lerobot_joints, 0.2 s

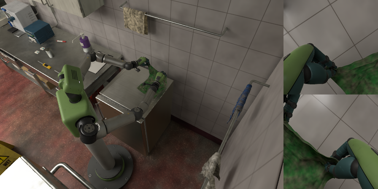R joints 72 -6 -95 37 109 20 -29, 787 179 1009, 68 46 -58, 45 36 82, 0, tips 14 43 125, 22 50 126, 6 51 127, -12 47 122, -28 49 109. L joints 85 55 -101 93 6 -48 101, 726 335 1037, 59 6 -80, -78 -23 -59, 0, tips 14 -47 123, 23 -53 126, 4 -52 126, -13 -47 121, -27 -49 109. Camera 187 -870 2253, 21 59 -78, 90 -43 -8
{"right_j1.pos": 71.8, "right_j2.pos": -5.9, "right_j3.pos": -94.7, "right_j4.pos": 37.0, "right_j5.pos": 108.8, "right_j6.pos": 20.0, "right_j7.pos": -28.6, "right_grip.pos": 0, "right_thumb_x.pos": 14.5, "right_thumb_y.pos": 42.9, "right_thumb_z.pos": 124.7, "right_index_x.pos": 21.6, "right_index_y.pos": 50.3, "right_index_z.pos": 125.7, "right_middle_x.pos": 6.3, "right_middle_y.pos": 51.1, "right_middle_z.pos": 126.7, "right_ring_x.pos": -12.5, "right_ring_y.pos": 47.3, "right_ring_z.pos": 121.9, "right_little_x.pos": -27.9, "right_little_y.pos": 48.7, "right_little_z.pos": 109.2, "left_j1.pos": 84.9, "left_j2.pos": 54.9, "left_j3.pos": -100.9, "left_j4.pos": 93.2, "left_j5.pos": 5.5, "left_j6.pos": -48.3, "left_j7.pos": 100.7, "left_grip.pos": 0, "left_thumb_x.pos": 14.1, "left_thumb_y.pos": -46.9, "left_thumb_z.pos": 123.4, "left_index_x.pos": 22.8, "left_index_y.pos": -52.6, "left_index_z.pos": 126.4, "left_middle_x.pos": 3.5, "left_middle_y.pos": -51.9, "left_middle_z.pos": 126.4, "left_ring_x.pos": -12.6, "left_ring_y.pos": -47.2, "left_ring_z.pos": 121.2, "left_little_x.pos": -27.1, "left_little_y.pos": -48.8, "left_little_z.pos": 109.0}

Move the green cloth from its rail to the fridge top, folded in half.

{"right_j1.pos": 70.7, "right_j2.pos": -4.3, "right_j3.pos": -94.4, "right_j4.pos": 39.1, "right_j5.pos": 111.1, "right_j6.pos": 18.4, "right_j7.pos": -31.6, "right_grip.pos": 0, "right_thumb_x.pos": 19.6, "right_thumb_y.pos": 78.2, "right_thumb_z.pos": 106.0, "right_index_x.pos": 18.7, "right_index_y.pos": 29.3, "right_index_z.pos": 115.7, "right_middle_x.pos": 4.8, "right_middle_y.pos": 38.2, "right_middle_z.pos": 119.5, "right_ring_x.pos": -12.5, "right_ring_y.pos": 47.7, "right_ring_z.pos": 121.8, "right_little_x.pos": -27.8, "right_little_y.pos": 48.7, "right_little_z.pos": 109.2, "left_j1.pos": 81.1, "left_j2.pos": 55.9, "left_j3.pos": -101.1, "left_j4.pos": 96.0, "left_j5.pos": -4.0, "left_j6.pos": -50.2, "left_j7.pos": 108.2, "left_grip.pos": 0, "left_thumb_x.pos": 18.9, "left_thumb_y.pos": -76.8, "left_thumb_z.pos": 106.9, "left_index_x.pos": 18.5, "left_index_y.pos": -29.8, "left_index_z.pos": 115.9, "left_middle_x.pos": 4.8, "left_middle_y.pos": -40.4, "left_middle_z.pos": 119.9, "left_ring_x.pos": -12.6, "left_ring_y.pos": -47.2, "left_ring_z.pos": 121.2, "left_little_x.pos": -27.0, "left_little_y.pos": -48.8, "left_little_z.pos": 109.0}
